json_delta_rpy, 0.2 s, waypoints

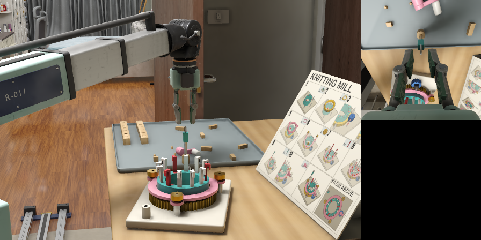R 791 55 134, 0 0 -100, 77 -64 0, 26. Base. Camera -260 -863 479, 72 64 -24, 66 -75 -1

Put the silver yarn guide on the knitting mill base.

{"arm": {"position": {"x": 0.7, "y": -0.7, "z": -15.0}}, "base": {"forward": 0.0, "left": 0.1, "turn_left": 0.0}}
